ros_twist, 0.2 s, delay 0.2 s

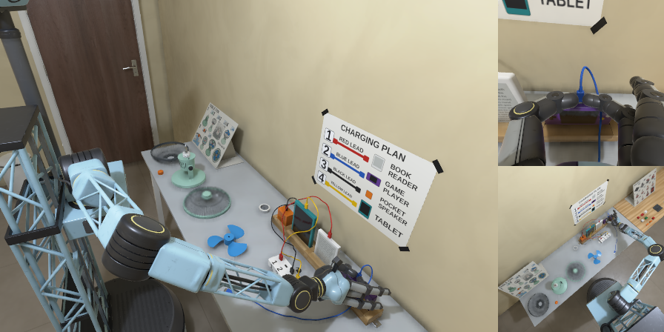R 827 -566 120, 97 3 -26, 4 -100 2, 6, tips 0 -16 158, 30 95 177, 0 13 161, -30 95 177. Base. Camera 206 -1011 940, 36 78 -52, 91 -41 2

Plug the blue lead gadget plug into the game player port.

twist: {linear: {x: -0.003, y: -0.001, z: -0.006}, angular: {x: 0.00, y: 0.00, z: 0.00}}
gripper: {position: 0.000}
thumb: {thumb_x: 0.000, thumb_y: 0.000, thumb_z: 0.000}
index: {index_x: 0.000, index_y: 0.000, index_z: 0.000}
middle: {middle_x: 0.000, middle_y: 0.000, middle_z: 0.000}
ring: {ring_x: 0.000, ring_y: 0.000, ring_z: 0.000}
cmd_vel: {linear: {x: 0.000, y: 0.000}, angular: {z: 0.00}}
